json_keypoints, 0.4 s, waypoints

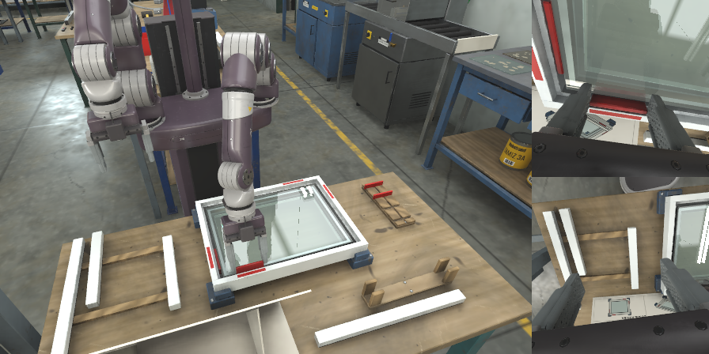R 333 -246 310, 0 0 -100, 0 100 0, 94. L 537 -36 80, 33 -3 -94, 9 100 0, 69. Base. Camera 1036 -189 741, -73 30 -61, 39 92 -1
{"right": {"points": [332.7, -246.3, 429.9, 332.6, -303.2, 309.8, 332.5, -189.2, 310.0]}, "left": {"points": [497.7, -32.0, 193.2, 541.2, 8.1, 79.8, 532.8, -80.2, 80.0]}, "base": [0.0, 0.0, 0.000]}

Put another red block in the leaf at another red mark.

{"right": {"points": [333.4, -246.2, 429.7, 333.2, -303.2, 309.7, 333.2, -189.2, 309.8]}, "left": {"points": [522.3, -34.3, 197.1, 543.7, 3.4, 78.5, 536.4, -75.0, 78.4]}, "base": [0.1, 0.0, 0.000]}
